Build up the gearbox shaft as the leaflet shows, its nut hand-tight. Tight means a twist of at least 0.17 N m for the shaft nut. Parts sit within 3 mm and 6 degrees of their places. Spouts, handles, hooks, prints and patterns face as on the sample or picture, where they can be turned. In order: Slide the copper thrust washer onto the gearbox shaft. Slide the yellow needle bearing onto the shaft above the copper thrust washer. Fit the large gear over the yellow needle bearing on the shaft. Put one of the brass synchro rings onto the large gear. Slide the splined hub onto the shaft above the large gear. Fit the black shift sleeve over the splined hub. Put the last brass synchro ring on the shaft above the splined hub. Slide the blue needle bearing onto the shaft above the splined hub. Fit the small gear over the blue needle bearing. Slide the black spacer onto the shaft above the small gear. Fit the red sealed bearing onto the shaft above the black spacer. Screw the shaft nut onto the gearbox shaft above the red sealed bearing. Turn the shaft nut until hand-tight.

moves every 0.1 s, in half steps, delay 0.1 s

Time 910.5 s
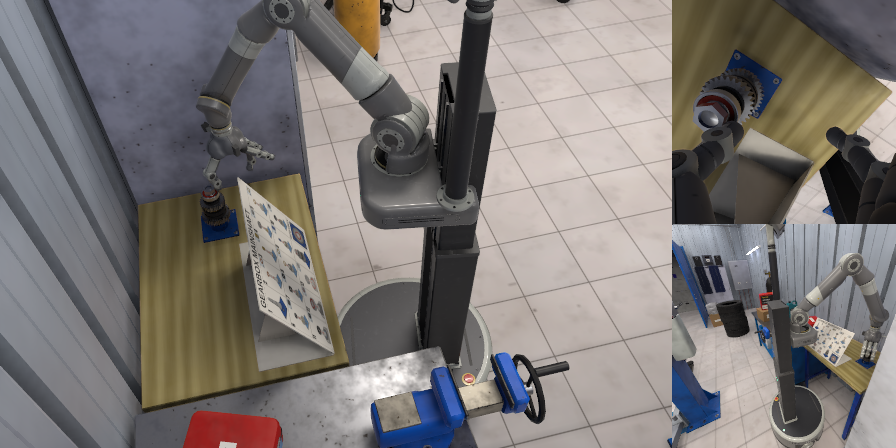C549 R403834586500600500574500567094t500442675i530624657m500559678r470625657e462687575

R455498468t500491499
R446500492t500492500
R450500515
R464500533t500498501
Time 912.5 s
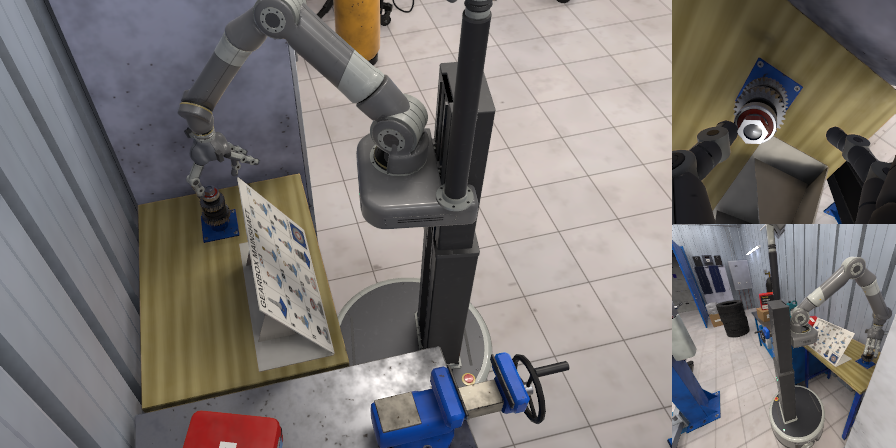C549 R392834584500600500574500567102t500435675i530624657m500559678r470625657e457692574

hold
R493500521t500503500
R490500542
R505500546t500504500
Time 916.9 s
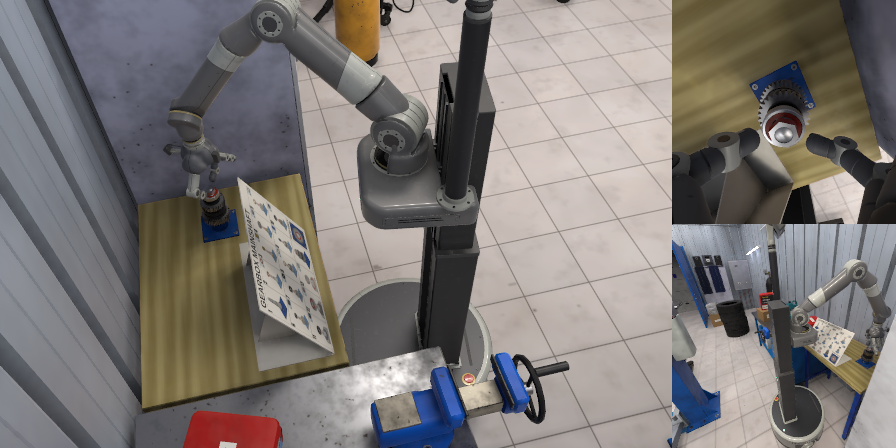C549 R385836578501600501522499598043t500466659i530624657m500532660r470625657e454696576

R500512500498466500500t500495503i500501500m500499500r500500499
R500510500498466500500t500499497r500500499
R500510500500470502500t500502495m500502501r500502498
R500506498500470502500t500501498i500501499m500498500r500501499
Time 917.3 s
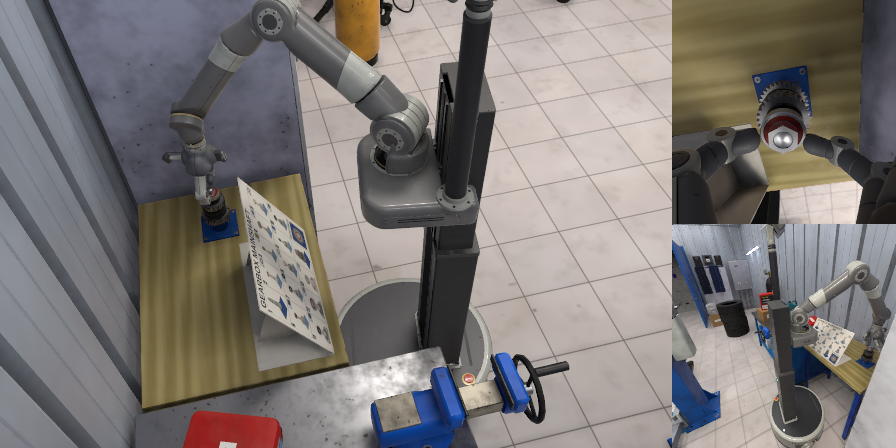C549 R385838578500600500496500600043t500464659i530624657m500531660r470624657e454698580

R502504500500446500500t500504499i500495504m500491497r500497503
R502502502500416500500t500503499i500501500m500499500r500500501
R500500500500402500500t500502499m500503501
R500498500500400500500e507514535
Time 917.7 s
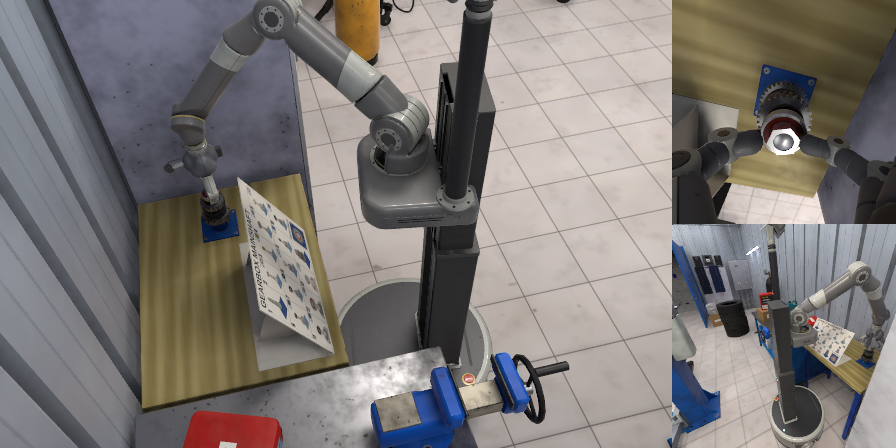C549 R385839578500600500443500582037t500467658i530624657m500528659r470624657e455700584

R500500500500402498500
R500500500500402498500m500501500
R500500500500400500500
R500500500500400500500e509516533
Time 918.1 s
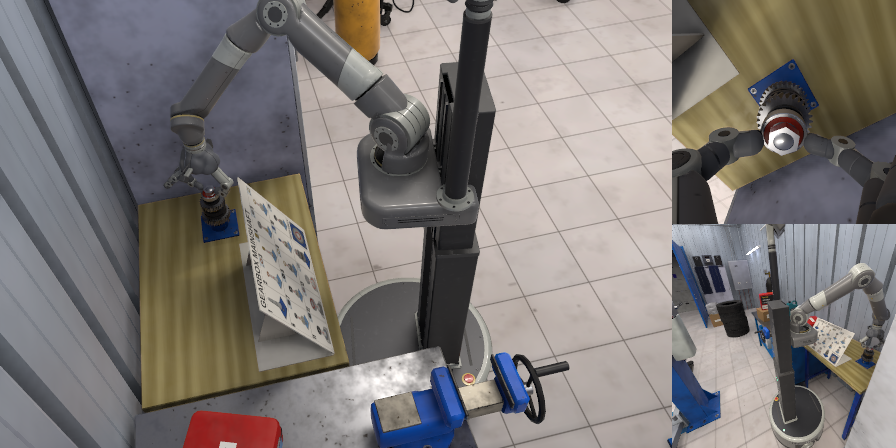C549 R385839578500600500402500520040t500467658i530625656m500531660r470624657e456702591

R500500500500402500500
R500500502500402500500
R500500500500400500500
R500500500500400500500
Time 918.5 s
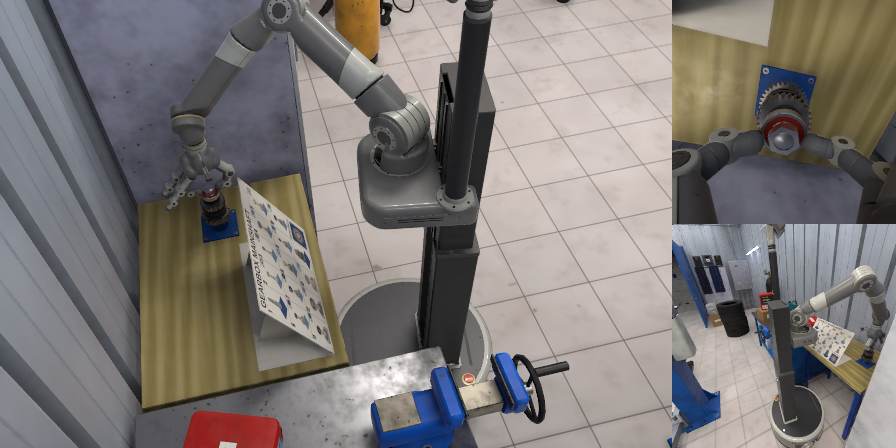C549 R385839578500600500416500446040t500467658i530625656m500531660r470625657e458706597

R500500500500402500500e506518527
R500500500500400498500
R500500500500400498500
R500500498500402500500
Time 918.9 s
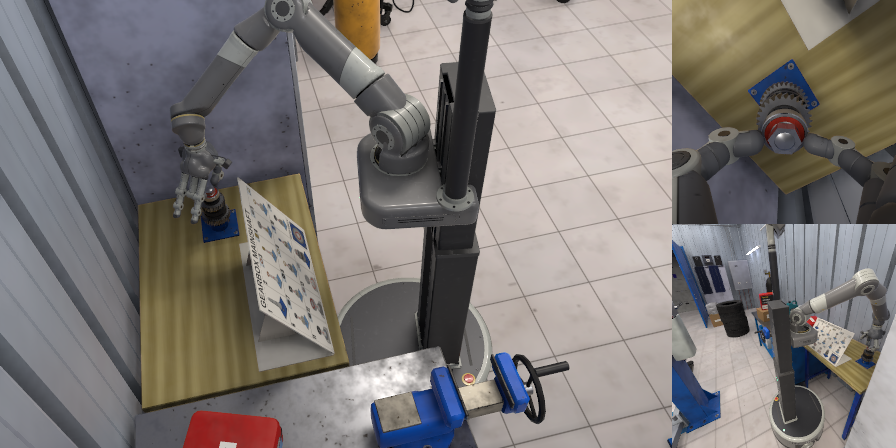C549 R385839578500600500477500403040t500467658i530625656m500531660r470625657e459709602

R500500500500402500500
R500500502500400500500e507516521
R500500500500400500500
R500500500500400500500
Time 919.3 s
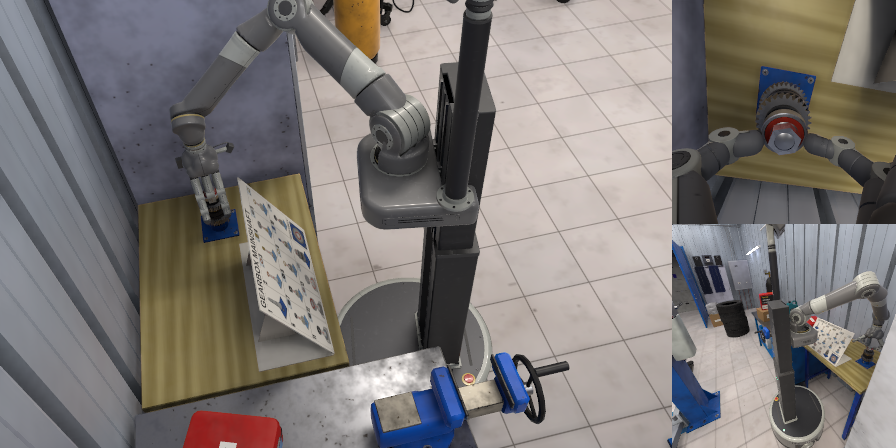C549 R385839578500600500550500414040t500467658i530625656m500531660r470625657e460712606

R500500500500402500500
R500500498500408500500e504514516
R500500500500442500500
hold
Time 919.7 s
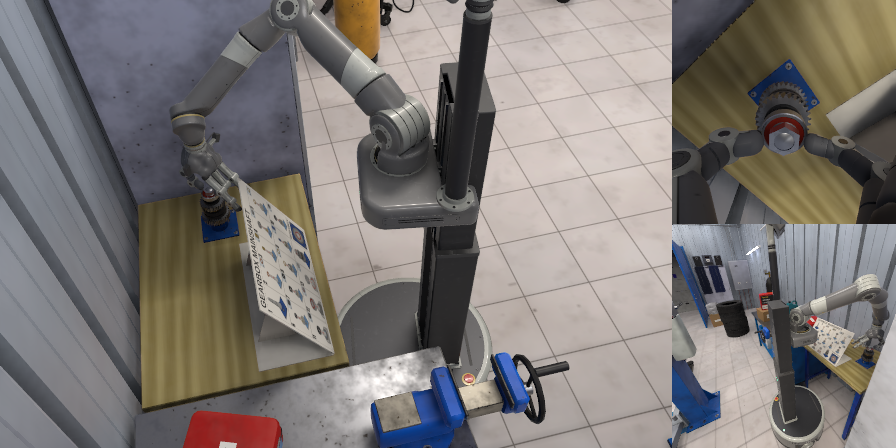C549 R385839578500600500592500460040t500467658i530625656m500531660r470625657e461714609

hold
hold
R500500500500504500500t500505500m500496500
R500500500500508500500m500495500
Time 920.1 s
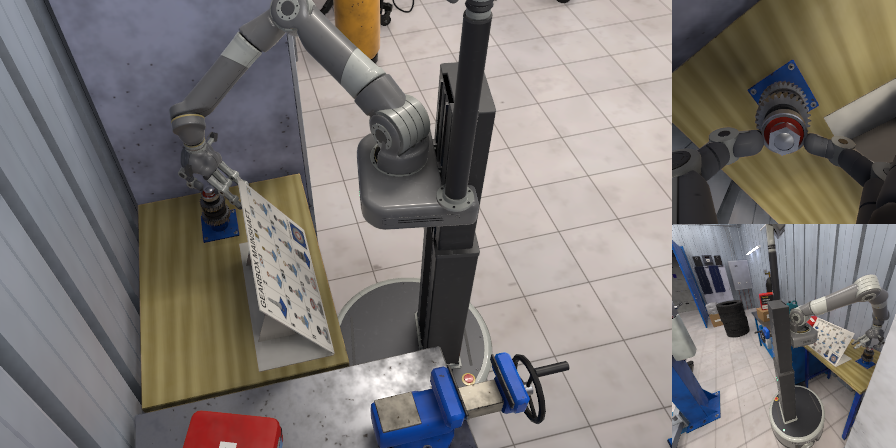C549 R385839578500600500591500460039t500468658i530625656m500530660r470625657e461714608

R500500498500512500500t500505500m500495500
R500500498500514500500t500504500m500495500
R500500500500520500500m500495500
R500500500500532500500t500503500m500495500
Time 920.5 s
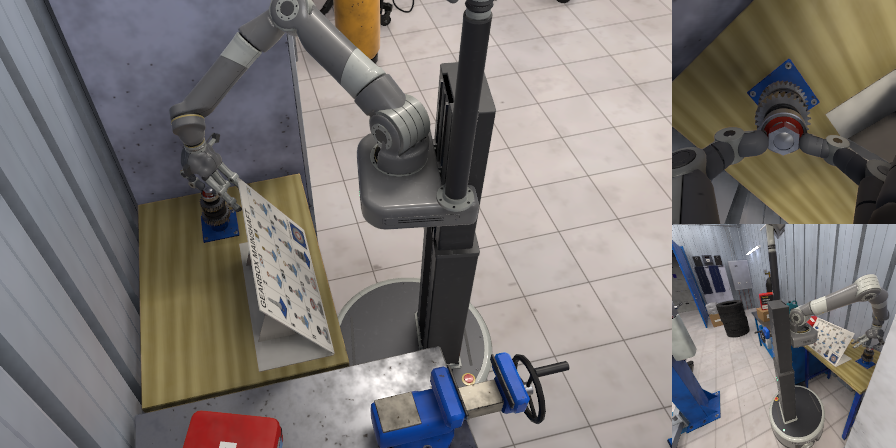C549 R385839578500600500586500449029t500473658i530625656m500525660r470625657e461714608

R500500500500558500500t500498500m500499500
R500500500500584500500t500505497i500496503m500489495r500497503
R500500500500598500500t500512493i500493506m500478488r500493506e499490490
R500500500500600500500t500517490i500493506m500471482
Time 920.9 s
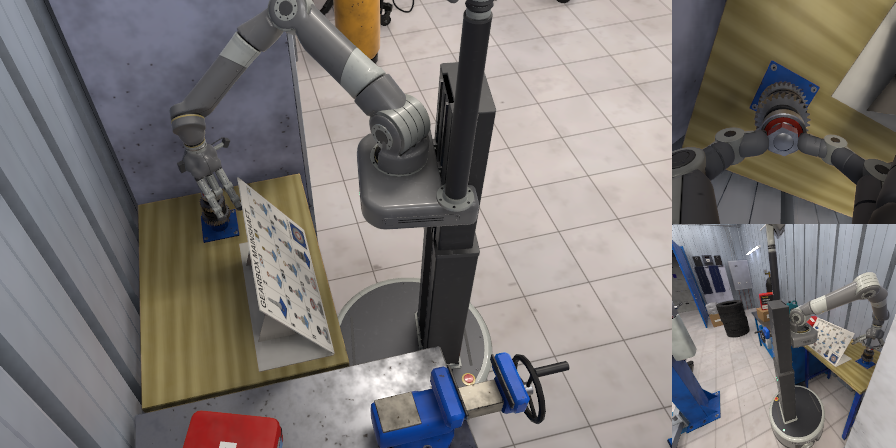C549 R385839577500600500544500410025t500473657i530622659m500522660r470622659e460712605

R500498500500600500500i500492506m500473483r500492506
R500498500500600500500t500518491i500492506m500471483r500492506
R500498500500600500500i500492506r500492506e496488486
R500498500500600500500t500518491i500492505r500492505
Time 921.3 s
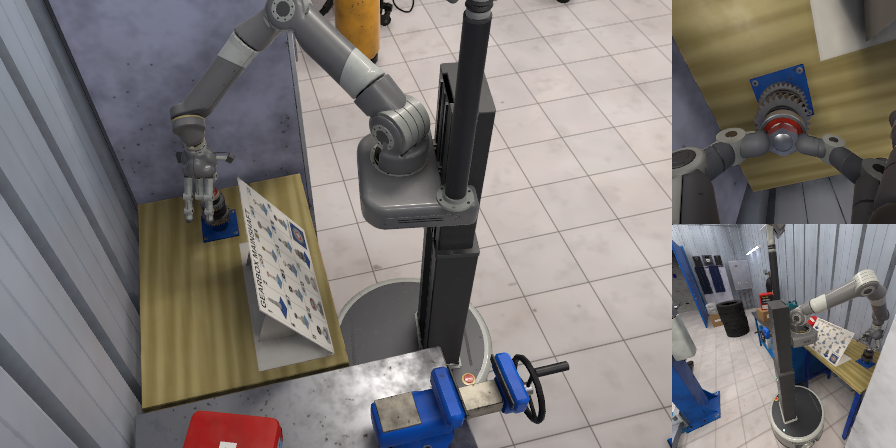C549 R385839577500600500469500405024t500474657i530613666m500521660r470613666e459709602

R502498502500598500500i500492505r500492505
R502498500500598500500i500492505r500492505
R502498500500600500500i500492505r500492505e497488480
R502498500500600500500i500492505r500492504
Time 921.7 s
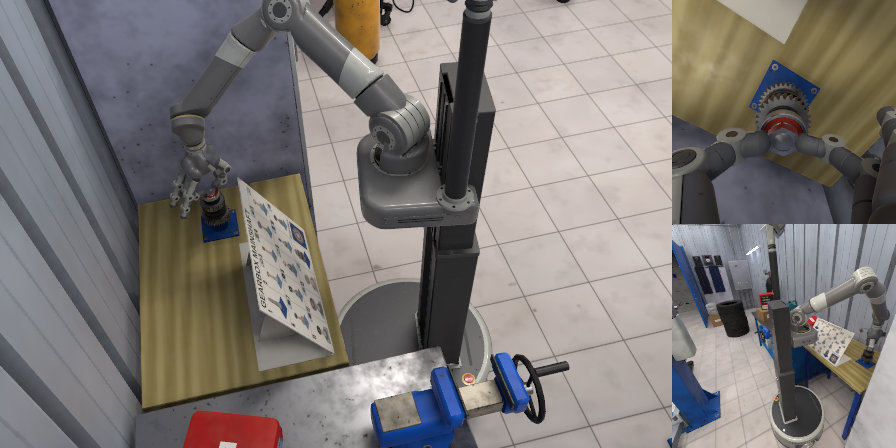C549 R385839578500600500412500452024t500474658i530604672m500522660r470604672e458706597

R502498500500600500500
R502498500500598500500
R502498498500598500500m500471482r500496501e495486477
R502498498500600500500
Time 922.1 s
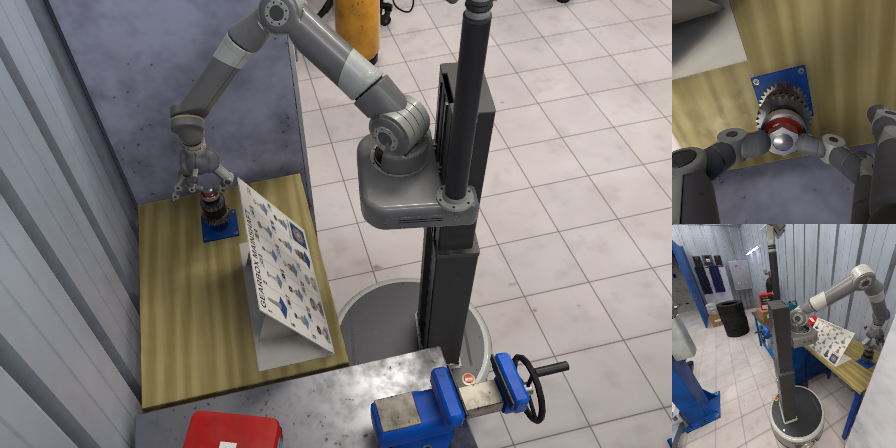C549 R385839578500600500403500526024t500475658i530598675m500522660r470597675e456703591

R502498498500600500500
R502498498500592500500
R502498498500556500500
R502498498502520500500
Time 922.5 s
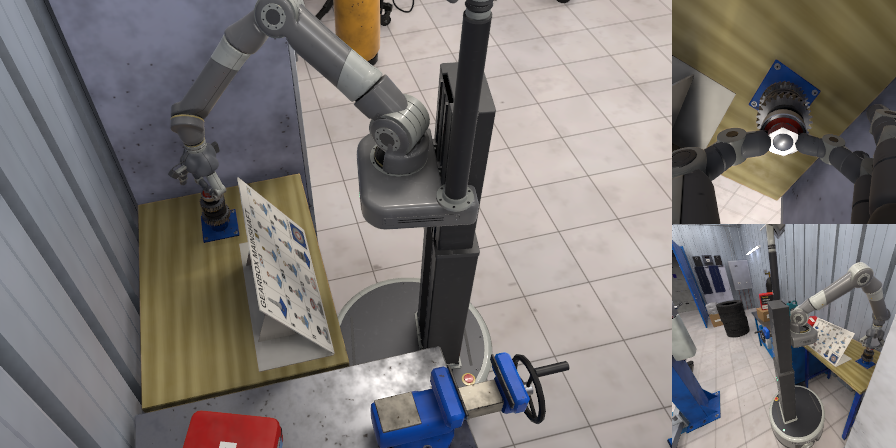C549 R385839578500600500437500578024t500475658i530598675m500522660r470594676e455700586

hold
R502498498500498500500
hold
hold
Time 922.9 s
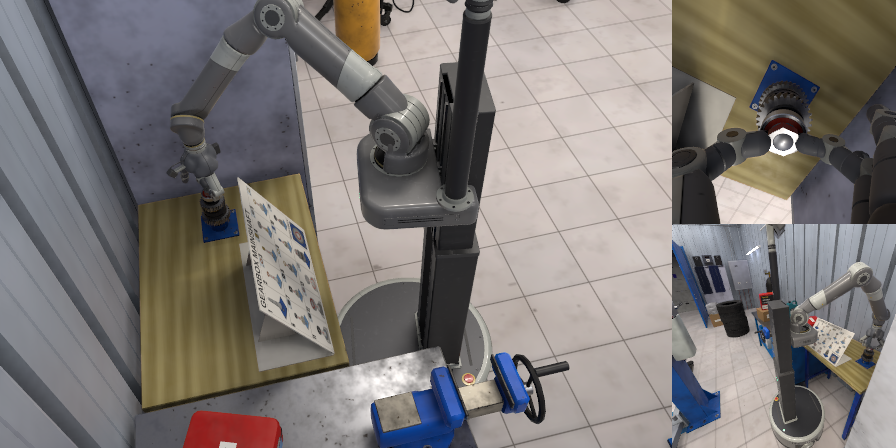C549 R385839578500600500438500579024t500475658i530598675m500522660r470594676e455700585

R502498498500514500500e502500502
R502498498500532500500
R502498498500544500500
R501498496500552500500
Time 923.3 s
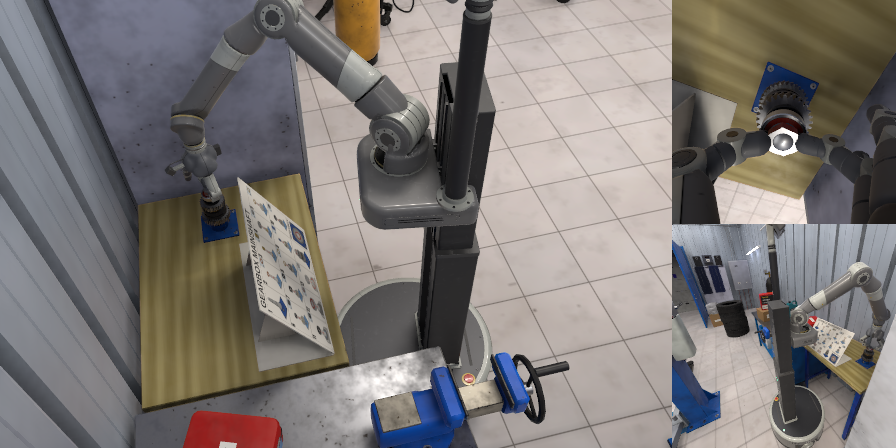C549 R385839578500600500456500590024t500475658i530598675m500522660r470594676e455700584

R501498496500554500500
R502498498500554500500
R500498498500554500500
R499498496502554500500e496494484
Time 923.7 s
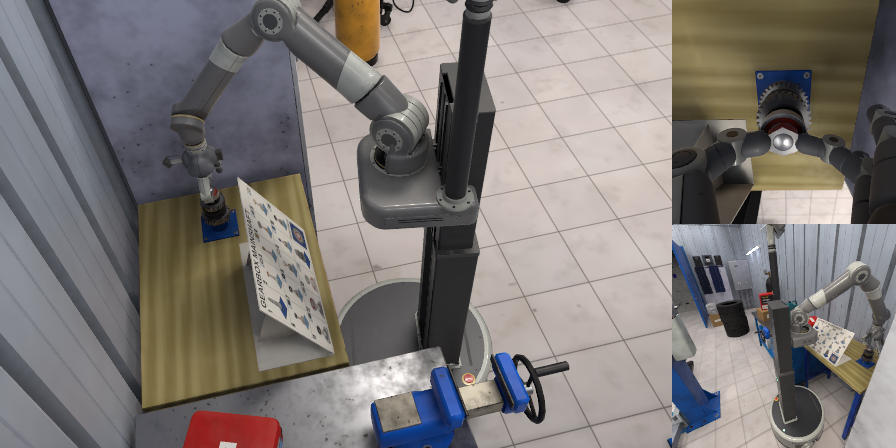C549 R385839578500600500496500600024t500475658i530598675m500522660r470594676e454699580

R500498498502556500500
R502498498500554500500
R502500500500490500500m500469479
hold
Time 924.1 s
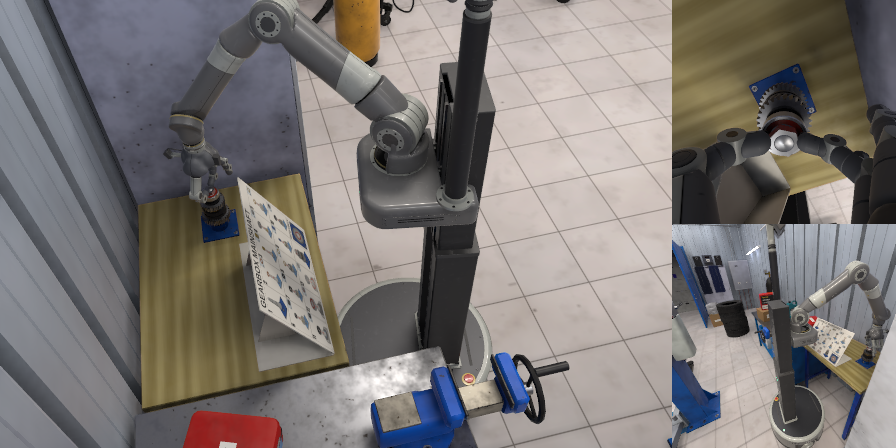C549 R384838578500600500516500599025t500475657i530598675m500523662r470594676e453698578

hold
hold
hold
R504502499500510498500
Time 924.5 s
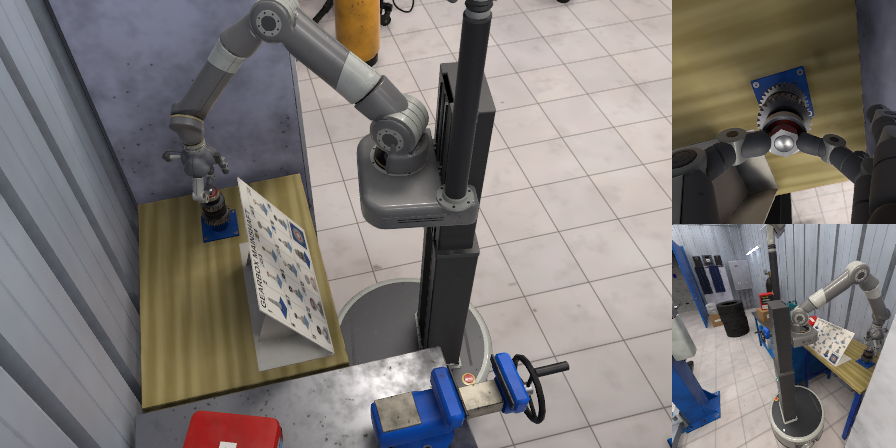C549 R384839578500600500512500599025t500475657i530598675m500523661r470594676e453698578

R504504499500518498500
R504504499500514498500
hold
hold
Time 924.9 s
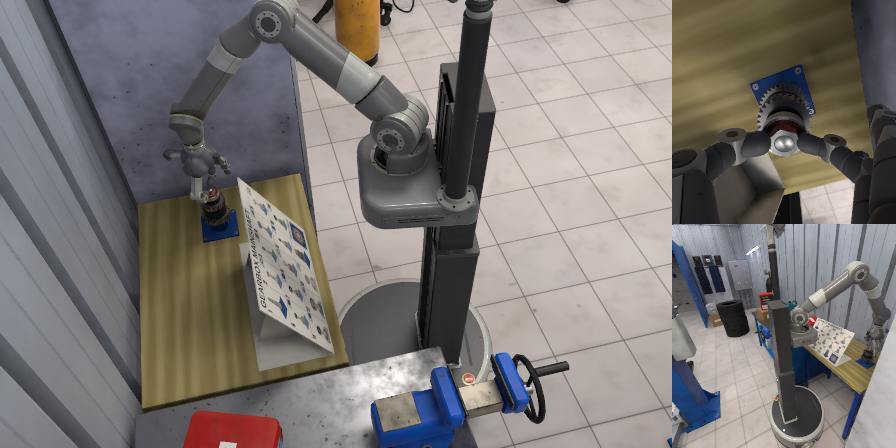C549 R384838578500600500519500598025t500475657i530598675m500523662r470594676e453698578

R506504499500498498500t500509497m500482491
R506500499500492498500t500501500m500499500
R504490499t500498500m500501500
R504476499t500497500m500503500
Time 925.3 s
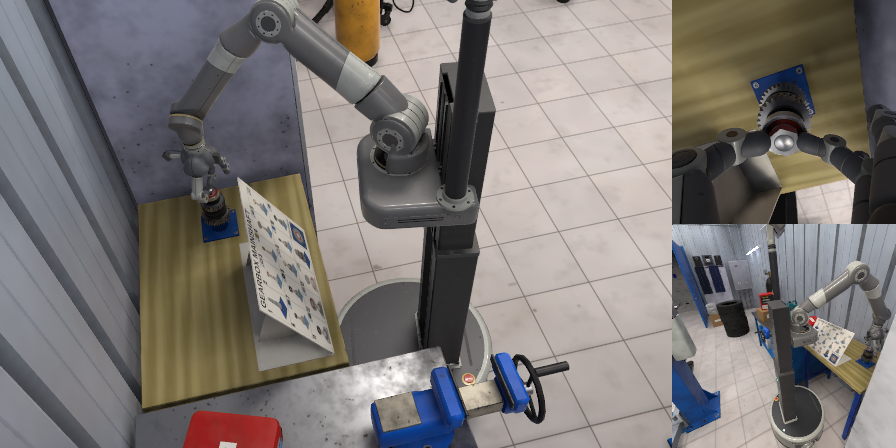C549 R385838578501600500515500599027t500474658i530598675m500524662r470594676e453698578

R502454500t500495500m500504500
R500436502t500491500i500509495m500509499r500510495e530468498
R498418502t500488505i500515491m500516507r500520489e538460494
R500410500t500483515i500520487m500516514r500518490e539458490
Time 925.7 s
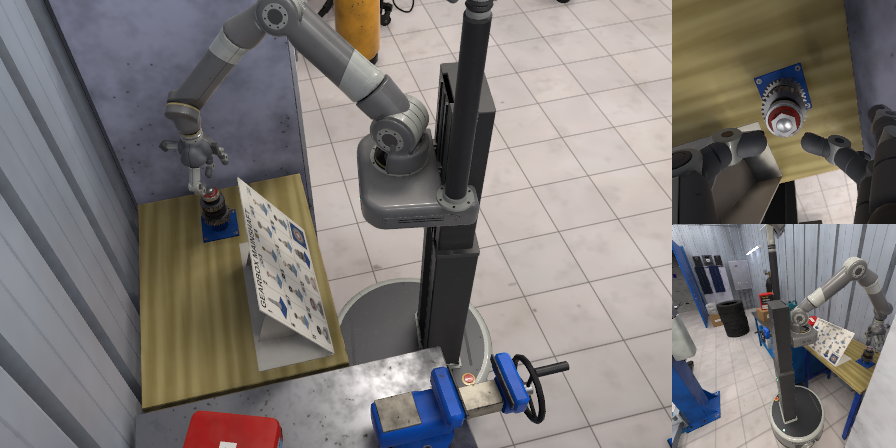C549 R385824578500600500516500599042t500467658i530605672m500532663r470603672e460691577

R500420500t500484517i500517487r500519488e533466491
R500442500t500489513m500509510r500513491e523476493
R500470500i500507494r500510492e512488496
Ri500505496m500503502e504498499
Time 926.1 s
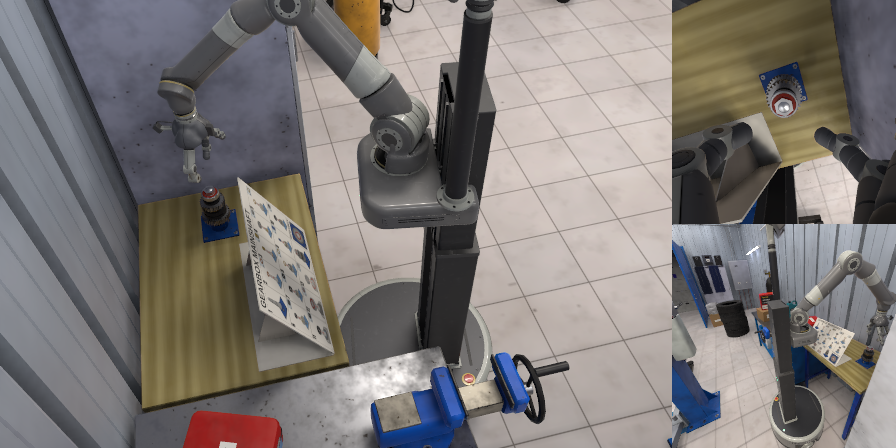C549 R385811578500600500516500599073t500451675i530621660m500547678r470623659e465685575

Rr500502498
Rr500504496
Rt500500499
Rt500499500
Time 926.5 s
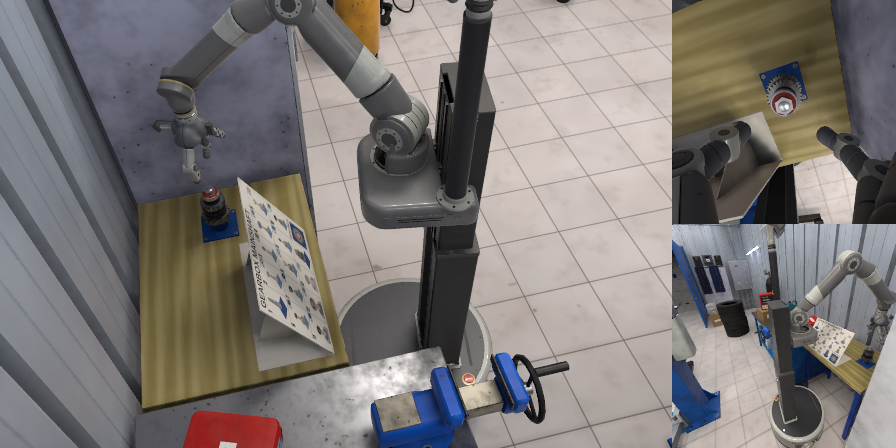C549 R385811578501600500516500599074t500451676i530624657m500548678r470622660e465685575

Rt500499500
hold
hold
hold
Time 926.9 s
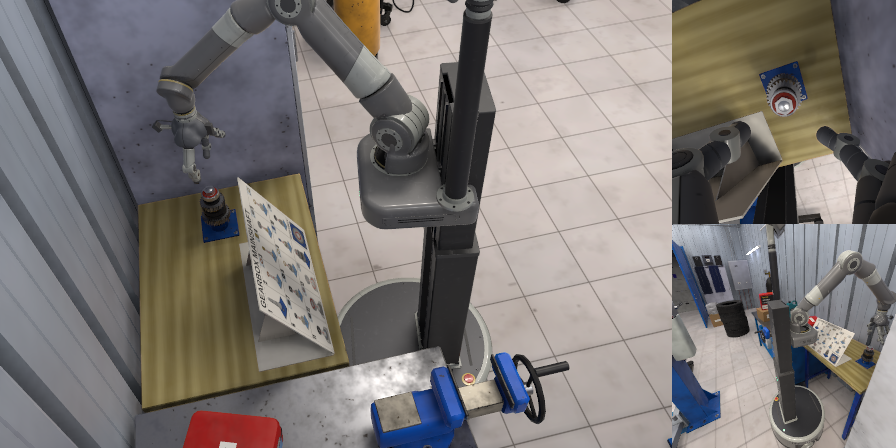C549 R385811578501600500516500599075t500450676i530624657m500548678r470622660e465685575

hold
hold
hold
hold
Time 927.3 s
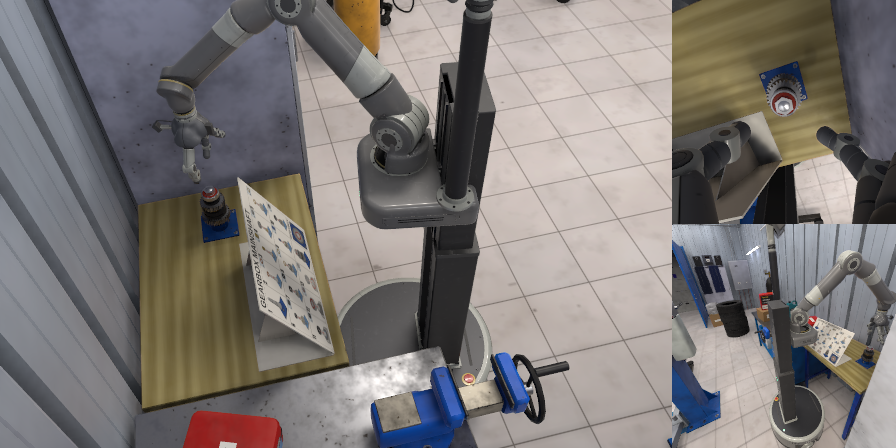C549 R385811578501600500516500599075t500450676i530624657m500548678r470622660e465685575

done
